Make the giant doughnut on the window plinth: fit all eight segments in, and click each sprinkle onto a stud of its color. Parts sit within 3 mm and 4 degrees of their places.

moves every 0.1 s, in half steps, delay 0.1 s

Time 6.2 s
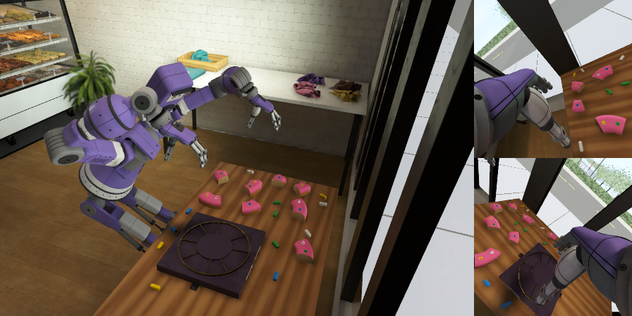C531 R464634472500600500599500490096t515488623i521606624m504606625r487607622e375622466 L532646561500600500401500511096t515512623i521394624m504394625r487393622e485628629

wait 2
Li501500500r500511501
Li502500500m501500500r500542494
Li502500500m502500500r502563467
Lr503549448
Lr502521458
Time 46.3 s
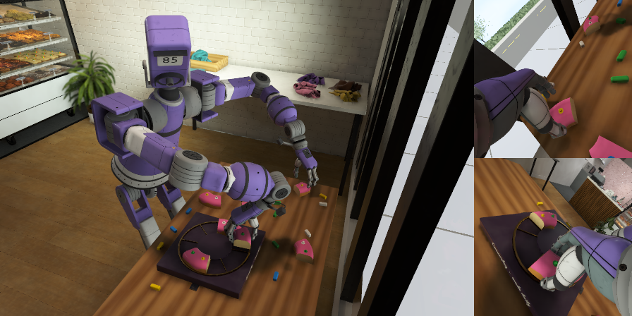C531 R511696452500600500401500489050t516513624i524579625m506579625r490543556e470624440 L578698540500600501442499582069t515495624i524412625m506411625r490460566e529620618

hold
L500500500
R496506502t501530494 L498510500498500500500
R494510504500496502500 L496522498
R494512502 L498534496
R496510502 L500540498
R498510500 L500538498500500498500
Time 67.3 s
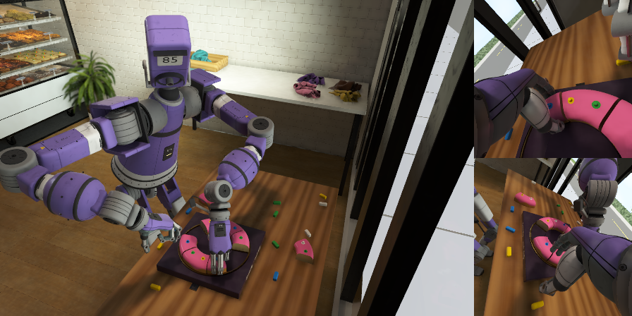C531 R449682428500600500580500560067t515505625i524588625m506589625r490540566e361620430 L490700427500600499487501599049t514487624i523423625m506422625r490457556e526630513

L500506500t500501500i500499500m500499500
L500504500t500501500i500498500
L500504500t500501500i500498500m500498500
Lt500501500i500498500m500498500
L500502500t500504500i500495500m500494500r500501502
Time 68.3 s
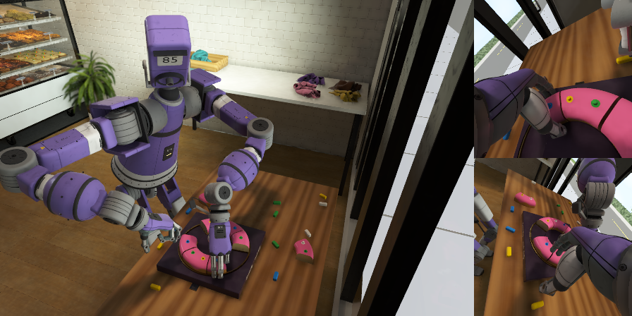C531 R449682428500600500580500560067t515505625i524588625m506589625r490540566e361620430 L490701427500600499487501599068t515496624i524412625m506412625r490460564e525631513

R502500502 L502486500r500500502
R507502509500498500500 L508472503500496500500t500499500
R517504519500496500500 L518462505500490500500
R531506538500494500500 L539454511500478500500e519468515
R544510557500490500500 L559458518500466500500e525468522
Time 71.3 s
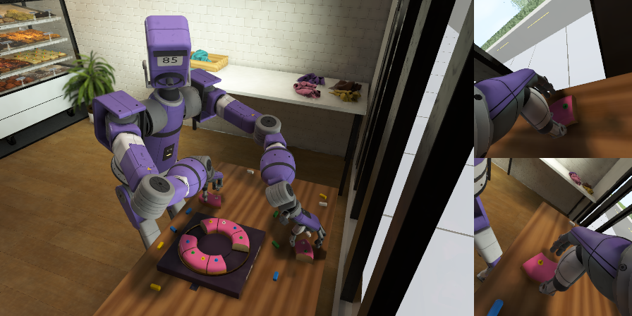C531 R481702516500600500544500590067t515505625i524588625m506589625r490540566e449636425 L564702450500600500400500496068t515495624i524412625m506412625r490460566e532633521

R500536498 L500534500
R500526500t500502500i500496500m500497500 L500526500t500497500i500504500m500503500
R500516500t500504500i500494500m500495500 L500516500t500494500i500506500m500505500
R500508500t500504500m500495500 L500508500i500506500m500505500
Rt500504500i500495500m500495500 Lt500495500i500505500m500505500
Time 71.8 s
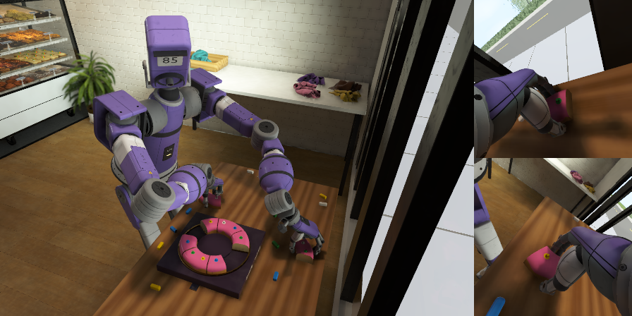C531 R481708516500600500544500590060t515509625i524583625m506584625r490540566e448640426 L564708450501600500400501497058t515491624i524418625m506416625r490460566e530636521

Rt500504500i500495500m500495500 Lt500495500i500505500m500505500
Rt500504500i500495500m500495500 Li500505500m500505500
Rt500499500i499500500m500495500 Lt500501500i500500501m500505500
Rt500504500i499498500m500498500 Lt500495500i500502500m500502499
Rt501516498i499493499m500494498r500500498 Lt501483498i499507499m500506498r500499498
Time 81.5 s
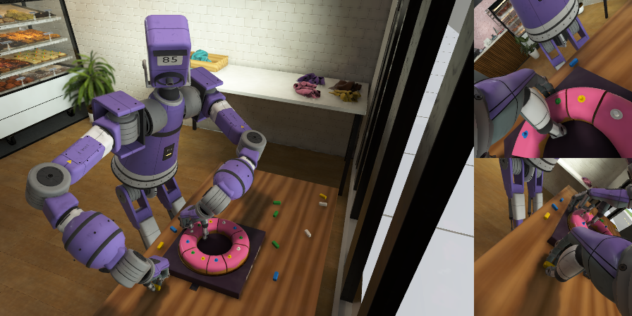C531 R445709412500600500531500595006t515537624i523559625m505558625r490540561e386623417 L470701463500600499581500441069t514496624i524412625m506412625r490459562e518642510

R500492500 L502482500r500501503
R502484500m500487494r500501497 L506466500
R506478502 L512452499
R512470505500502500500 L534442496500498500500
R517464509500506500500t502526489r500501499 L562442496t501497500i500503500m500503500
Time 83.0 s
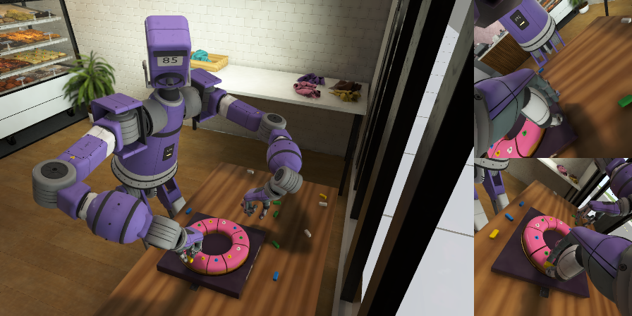C531 R472689425500600503554498584006t515536624i523559625m505558625r490542556e394619414 L529692479500600500587500451025t515474624i524434625m506434625r490460566e540633535

R537494519502512500500 L578528582500494500500t500492498i499503499m500503499r500500499e525504570
R529500514502508498500 L565534577500494500500t500501501i500498501m500498501r500500501
R518502507500504498500 L542536557r500500501
R508504503t501526489r500501499 L527532538500498498500m500498500
R502510500 L515528519
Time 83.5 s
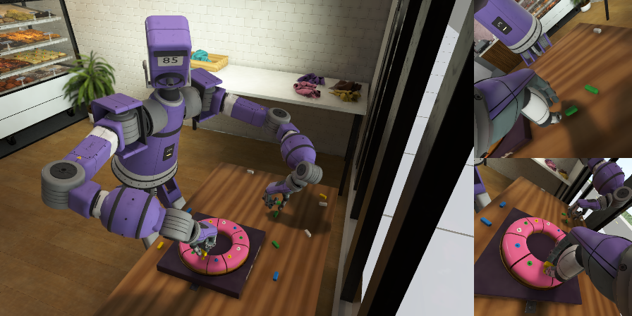C531 R480688429500600504560497580006t515536624i523559625m505558625r490542556e398619414 L545700497500600499589500455022t515471624i523435626m506434626r490460566e544636550

R500514500 L506518506
R500512500 L500510502
hold
L500500500
hold
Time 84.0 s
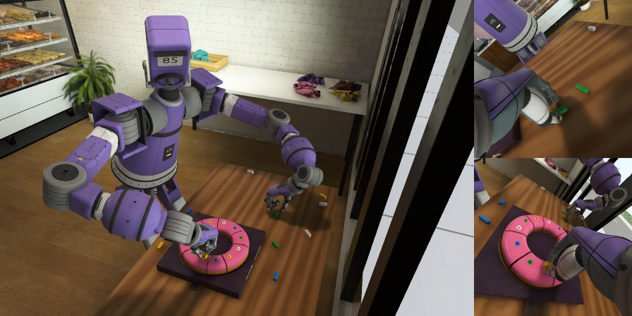C531 R480690429501600504560497580006t514536624i522558625m505558625r490543555e399620414 L546703499500600500589500455022t515472625i523434626m506434625r490460566e544637550

Rt503531485i498484494m500484492r500500501 L500500500
R500508500t506540477i497479490m500479488 L498508502
R500516500t506542476i497478490 L496514504502498502500
R498514502t506542475m500478487 L498520504
R500508502t507543474i494481491 L498522502500500500500
Ri496480490 L498518500
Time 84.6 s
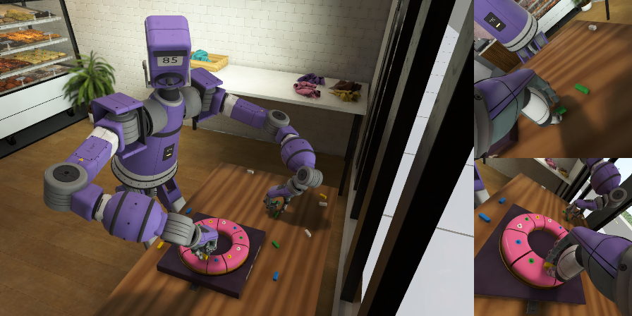C531 R480692429501600504560497580005t512537624i523557625m505558625r490543556e399621414 L546706500499600501590501456022t515472625i523434626m506434625r490460566e543639550

R504508498 L500512500t500496500i500505500m500502501
R502510496t508542475i501476488m500478487 L500508500t500494500i500507500m500504501
R498512498 L500508500t500494500i500507499m500505500
R496520498i498477489 Lt500495500i500507500m500506500
R496528496e504504500 Lt500495500i500506500m500506500
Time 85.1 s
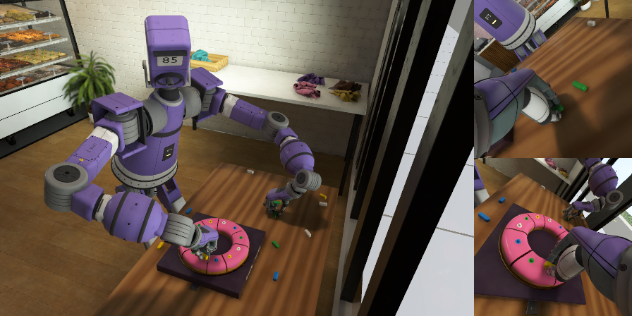C531 R480693429501600504560496580005t513537624i523557625m506558625r490543556e399621414 L546709500500600500589500455011t515466625i524441626m506439626r490460566e543640549

R494536494e510504499 Lt500500499i500501500m500503500
R497536492t506534483i498483493m499483491e510508499 Lt502481493i498509496m500507496r500500498
R496524496t502512496i499494498m500494498 Lt504465483i496517492m499515491r500500497
R496512500t499500500i499500500m499500501 Lt507455473i495523488m498520487r500500497
R498504502t499499500i499501500m498501500 Lt507457474r500500497
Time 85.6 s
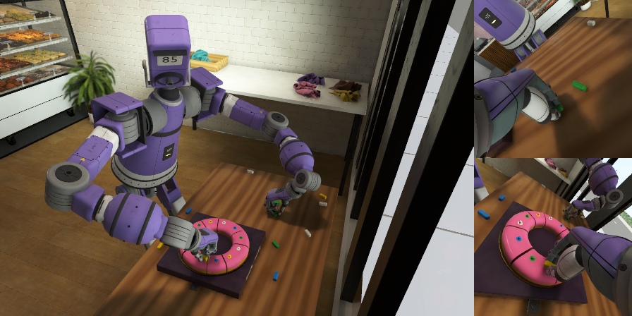C531 R480694428501600504560496580007t514536624i523558625m508559625r490543556e400621413 L546709500500600500589500455006t515464624i523443626m506442625r490460564e543640550

R500500502t500499500i500501500m499501500 Li495524488r500500497
R500498502t500498500i500502500m499502500 Lm496521488r500500497
Rt500494500i500506500m499505500r500499501 Lt508458475i494522489r500500497
Rt501492500i500507500m500506500r500498505
Rt501495500i501504500m500504500r500497506 Lt510458475m496523487r500499497
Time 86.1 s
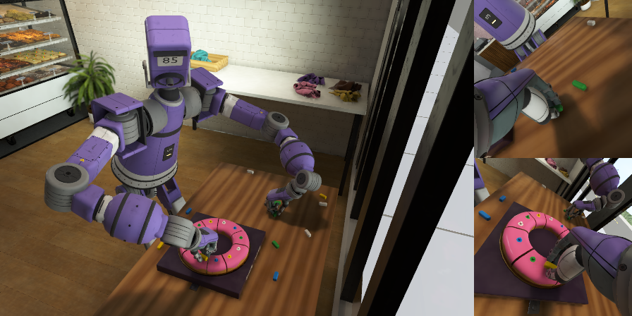C531 R480694429501600503560497580017t513531624i523563625m506564625r490542557e400621413 L546709500500600500589500455005t513463623i525445625m508441625r490460559e543640550

Rm500501500r500498506 L500500500t509460477i494521489m496522487
R500494500r500499505 L498496498t509464481i495519491m497520489
R502484504t501501500r500500503 L496490496500496500500t508466483i495518492m497518490r500499499
R507468517500494500500 L491482487500490500500t508468485i498518492m498516492
R514458535500484500500 L484476477500484500500t503469486i500521491m502510495r499499499
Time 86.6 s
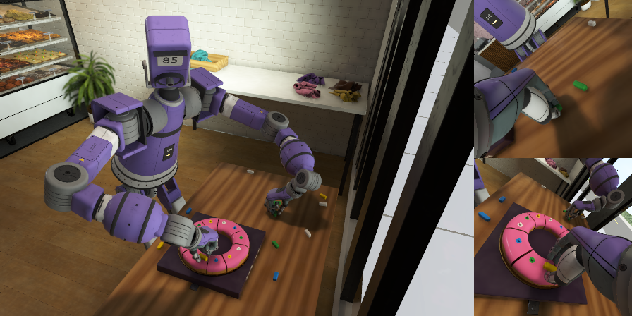C531 R480692429501600504560497580023t515528624i524566625m506566625r490540565e399620413 L545707499500600500590500457005t519464624i521441626m502445623r490458557e543639550

R525460566500470500500r500500501 L471470462500476502500t499470486i497520491m504507497r499499499e501488490
R533468595500458500500 L462468449502466502500t498471487e499488488
R530484612498450500500 L456468441502458502500e499492486
R523498622498444500500e590494500 L453470434500454502500t497472488i498520492
R509510621500440500500e594500507 L451470432500452500500i498518492
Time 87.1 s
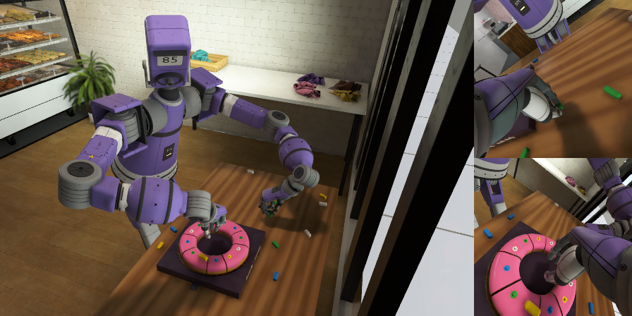C531 R487684451500600502530498595022t515528624i524566625m506566625r490540566e416617413 L536700487499600501599501484006t518464624i523442626m506443624r489457556e543637547

R499516620500438500500e597508515 L445470428500450502500t499472488i497517493
R486520613500436500500e593512521 L447472430500452502500i496514494m499512494
R474524606500434500500e588516524 L447476430500452502500
R461526601500430500500e584518528 L447478430500450502500
R451526593500428498500e580518534 L451476432498452502500t504472488
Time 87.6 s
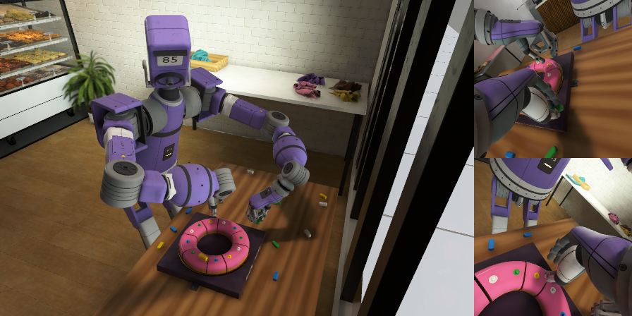C531 R484689481498600501473499596022t515528624i524566625m506566625r490540566e440620418 L522693469497600501596502527007t514464624i524444625m507441625r489457556e542636543

R440528578500428498500e572518535 L456480441498458500500
R433530565500426500500e568520537 L460486447500464500500
R428532551500428500500e559522538 L467490456500468502500
R433532535500434498500e548520535 L476494466498476502500
R446530520500450498500e534518527 L483500481498484500500
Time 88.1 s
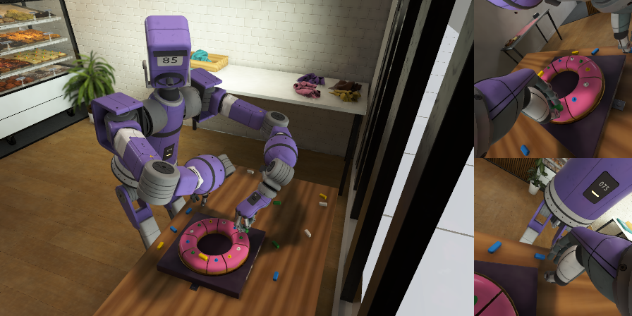C531 R468697498500600500420500560022t515528624i524566625m506566625r490540566e456625428 L512688455496600500581503558007t514464624i524444625m507441625r489457556e541634538

R461530509500462500500e525518520 L491506489500492500500
R478524502500478500500 L498510496t505472487
R490516501500490500500 L500512498
L500512500
hold
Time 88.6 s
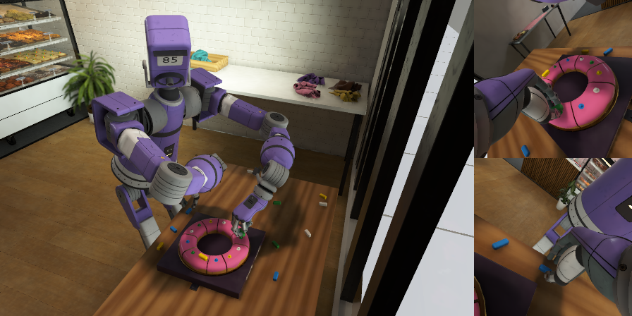C531 R460703500500600500407500538022t515528624i524566625m506566625r490540566e460629431 L510690452496600500578503562007t515464624i525444625m507441625r489457556e540636538

hold
hold
R498508500 L498508498t506462479i495521490m498519489
R498518500 L496514496t507458475i494523489m498521488
R498524502500498502500 L496514498t507457475i495524488
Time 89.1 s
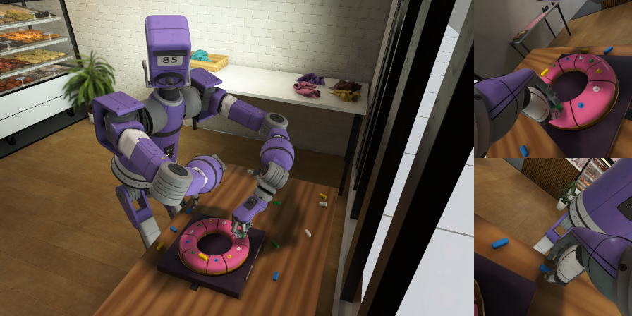C531 R460705500500600500408500538022t515528624i524566625m506566625r490540566e460630431 L510692452496600500578503562006t515464624i523443626m508442625r489457556e540637537

R500522502 L498506500
R500518502 L500506500
R500512500t500502500i500498500m500498500 L502508498t507457474
R500508498t500504500i500496500m500495500 L502510500
R500506498t500504500i500496500 L502512502
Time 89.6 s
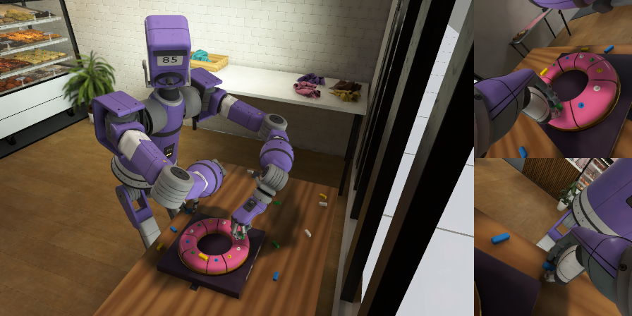C531 R460709501499600500407500537018t515530624i524564625m506564625r490540566e460633432 L510692452496600499578503562006t516464624i524443626m507442625r489457556e540637537

Rt500504500i500495500m500495500 L504520502
Rt500504500i500495500m500495500 L506528502
Ri500495500m500495500 L506536504
Rt500499500i500495500m500499500 L506536504t504466483i496519491m499515492
Rt501509497i499496498m500496498r500500499 L504526502t501488496i499507498m499505498
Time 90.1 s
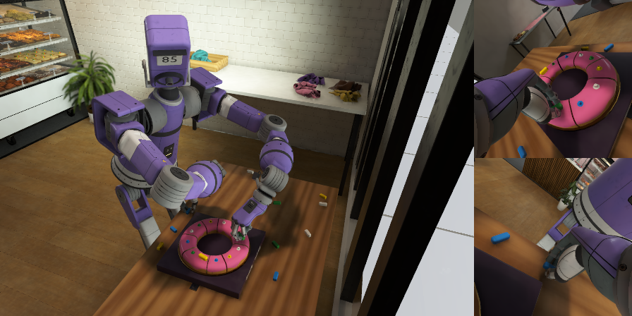C531 R460709501499600500407500537010t515532625i524558626m506558626r490540566e460633432 L510694452496600498578504562006t516464624i525443626m507443624r489457556e539638537

Rt503527489i497489495m499489494r500500497 L502512502t499500500i499499500m499499501
Rt506541478i496483491m499481489 L500506504t499501500i498498500m499498501
Rt506542475i496479490m499479488r500500497 L500500502t499501500i499498500m500498501
Rt506541476i497478489r500500497 L498500500t500502500i499498500m500498500
Rt505540477r500500497 Lt500506500i499494500m500495500r500501502
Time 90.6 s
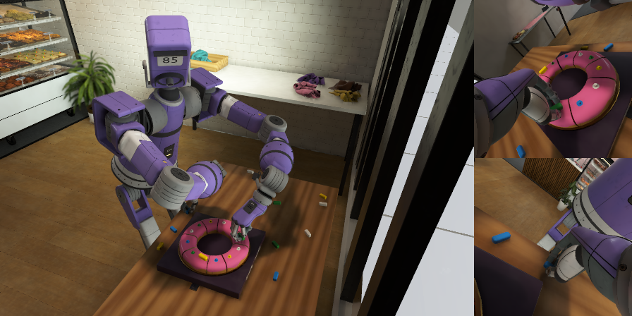C531 R460709500499600500407500537005t516537623i522558625m505557625r490540562e460633432 L510694452496600500578503562012t516467624i524440626m507439625r489457556e539638537

Ri497477489r500500497 L500500500t500507500i500494500m500493500r500501505
Rr500501497 Lt499505500m500496500r501503506
Rt504538479i498478490m500482490r500501497 Lt499502500m500499500r501502506
R500496500t503535482i497481492m500484491 L502492500r500501505
R500490500t502532484i496483493m499484491r500501498 L504482504500498500500t500499500
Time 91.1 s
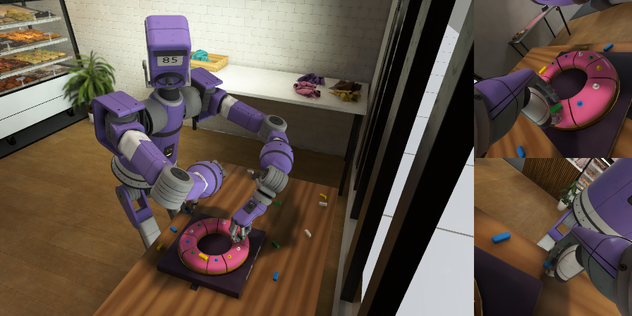C531 R460709500499600500407500537006t516536623i525557625m509558625r490541557e460633432 L510694452496600500578503562024t515473624i524434626m507434625r490460564e539638537

R500478494t502530486i496486494m496484491 L519470515500494500500r500500502
R503468488t503528487r500501499 L538466529500490500500
R506460474500496500500i497486494m503485492r500501499e487464483 L569476551500484498500e527478564
R509454461500494500500t503527488m504486493e481458479 L589494569500478498500e528484586
R514454443500492502500t502527488m503487493e470456472 L603508580500474500500e521494594
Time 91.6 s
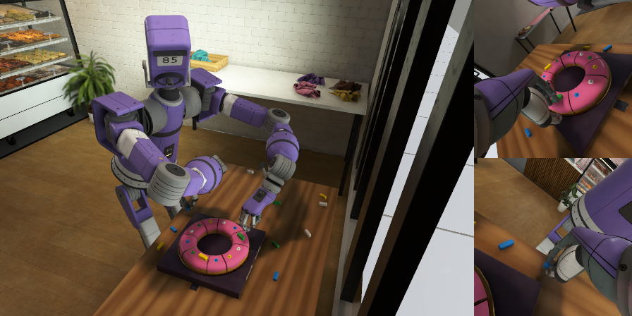C531 R461700495500600500406500535006t515536624i524557625m504557625r490543555e457626428 L523688462498600499571502571023t515472624i524434626m507434625r490460566e545634550

R515456429500490502500e460458469 L608516584500474500500e513500593
R514460419500488502500t502526489i497487494e456462471 L606518582502474500500e506500585
R512466413500488502500m500487493e454466471 L605520580502474498500e503500576
R513470407498488502500e454470475 L606520582502474498500e499500570
R511474407498488502500e455474479 L603520580500476498500e496500560
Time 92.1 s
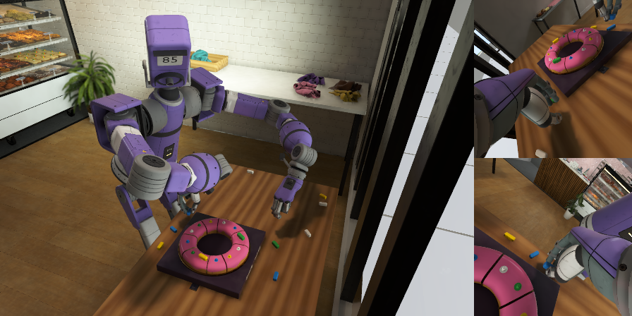C531 R464690474498600500403498526006t514535624i523557625m505557625r490543555e446616421 L550692483498600499552502585023t515472624i524434626m507434625r490460566e546634572

R509476404498488502500e457476481 L608520582500474498500e494500554
R507482408498488502500e461480483 L608520582502474498500e493502544
R504488418498488502500 L605520580502474500500e494502532
R503494424498490502500 L607518580502474498500e494502524
R502506446498492502500 L597520575502476498500e497504512
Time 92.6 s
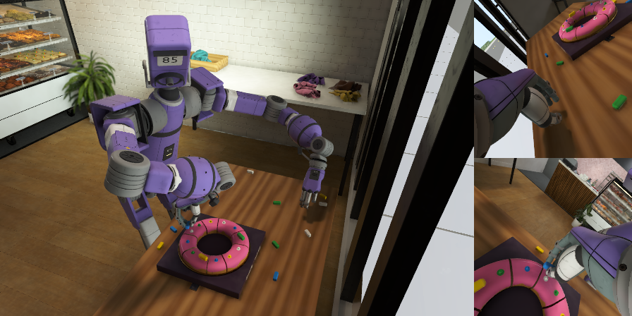C531 R466686452497600499401497516006t514535624i523557625m505557625r490543555e435612417 L578697504499600499531501595023t515472624i524434626m507434625r490460566e545634582

R501514462 L589522571502478498500e498506502
R499514480 L574518557500482498500e501508492
R501512490 L557518544500486498500e501508488
R500514498 L536518527502490498500
R500514500 L519514513
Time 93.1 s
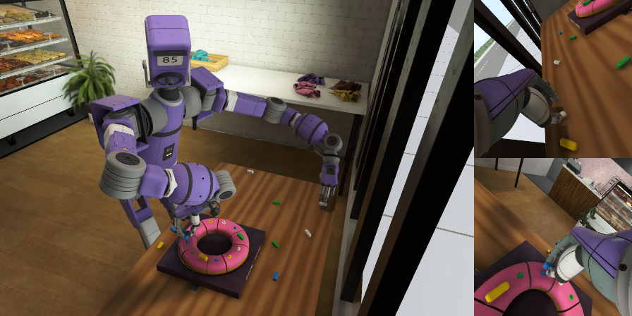C531 R466689446496600499401496514006t514535624i523557624m505557625r490543555e434613416 L596702518500600500516500599023t515472624i524434626m507434625r490460566e545636581

R500510500 L508506505500498500500
hold
L500500500
R500500502
R500502500t505531485i497486494m500485492 L500502500
R502510498t507540477i496481491m499480489r500500501 L498508496
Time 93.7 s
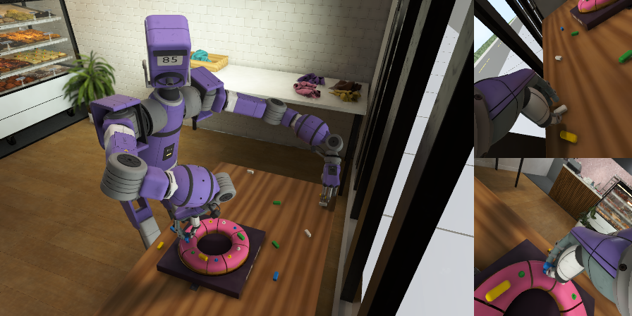C531 R466690446496600498401497514006t514535624i523557624m506558625r490543555e435614416 L597703518500600500515500599023t515472624i524434626m507434625r490460566e545636580

R502516496t508541476i496480490m498479488 L497518492
R500514498t508542476i498478490m497478488 L497522492500502500500
R498508498 L498522494
R498506502t508542475i494480491m497477487 L500518498
R500506504 L500514500t500498500i500505499m500502500
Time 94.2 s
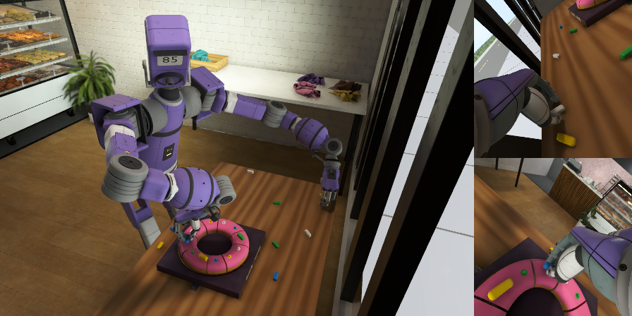C531 R466692446496600498401497514006t514536624i523556625m506557625r490543556e435615416 L596708517500600500516500599023t515472624i524434626m507434625r490460566e544639577

R502508502 L500508500t500496500i500507499m500504500
R502512498 L500506500t500496500m500504500
R502518498 Lt500496500i500505500m500504500
R504526500 Lt500496500i500504500m500504500
R506532500 Lt500496500i500504500m500504500
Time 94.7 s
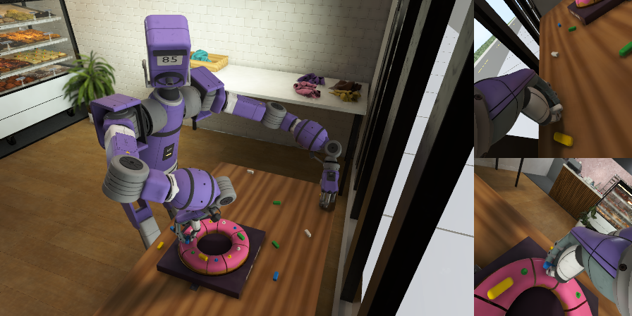C531 R467694446496600498401496514005t514536623i525556625m507558625r490543556e436616417 L596709517500600500516500599011t515467624i524442625m507440625r490460566e544640577

R504530500t505533484i495484493m498483491 L502500498t500501500i499500500m500505500
R502522500t501512496i498494498m499494498 Lt501491497i499504498m499503498
R498512500t500499500i501500500m499500501 Lt503473489i497512495m499510494r500499498
R496504500t500498500i501501500m499500500 L502500498t505459478i496520491m499517490r500500497
R496500500t500498500i500501500m500501500 Lt506457475i495522489m499519489r500500497
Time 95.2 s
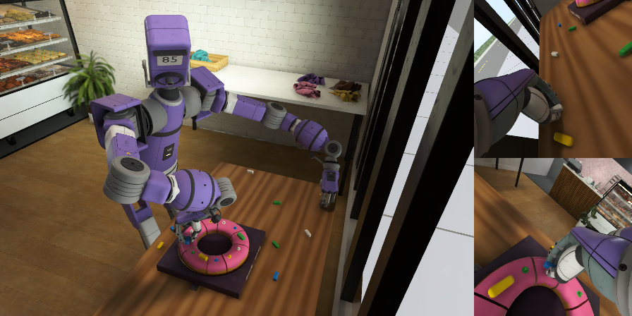C531 R467694446496600498401497514009t514534623i525558625m507559625r490543556e436617417 L596709517500600500516500599007t515464624i523443625m508442624r490460564e544640577

Rt500498500i500502500m500502500 Li496523489r500500497
Rt500496500i500505500m500506500r500499501 Lr500500497
Rt501494500i500506500m499506500r500499505 Li495522489m499520489r500500497
Rt501496501i499505500r500498506 Lt507459476r500499497
Rr500498506 Lt506462478i496522489m500519490r500499497
